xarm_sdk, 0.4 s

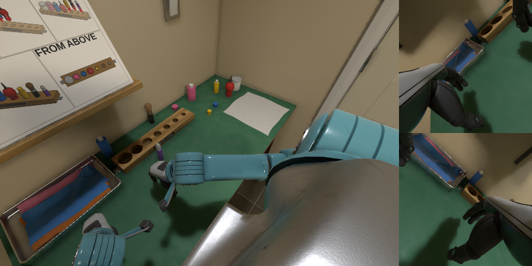R 386 -225 827, 2 0 -100, 100 -7 2, 69, tips 15 5 125, 21 88 125, 4 88 125. L 390 -32 827, 2 0 -100, -100 3 -2, 69, tips 15 -5 124, 21 -88 125, 4 -89 125. Base. Head -52 46. Camera 114 -63 1376, 43 -55 -72, -78 -62 0
right.set_servo_cartesian([385.9, -225.0, 827.5, 179.0, 0.0, 86.1])
right.set_gripper_position(607)
right.move_thumb(14.8, 4.8, 124.5)
right.move_index(21.2, 88.3, 125.5)
right.move_middle(3.8, 88.3, 125.2)
left.set_servo_cartesian([389.7, -31.8, 827.4, -179.0, 0.2, -91.7])
left.set_gripper_position(607)
left.move_thumb(14.9, -5.1, 124.5)
left.move_index(21.2, -88.4, 125.4)
left.move_middle(4.1, -88.8, 125.5)
base.move(0.0, 0.0, 0.0)
head.move(-51.6, 45.8)

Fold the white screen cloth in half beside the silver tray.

right.set_servo_cartesian([385.8, -286.5, 824.3, 179.5, 0.1, 84.5])
right.set_gripper_position(597)
right.move_thumb(14.8, 5.8, 124.5)
right.move_index(21.2, 88.1, 125.5)
right.move_middle(3.8, 88.1, 125.1)
left.set_servo_cartesian([390.4, -95.4, 824.8, -179.5, -0.1, -92.3])
left.set_gripper_position(599)
left.move_thumb(14.9, -5.8, 124.5)
left.move_index(21.2, -88.2, 125.4)
left.move_middle(4.1, -88.3, 125.5)
base.move(0.0, -0.1, 0.0)
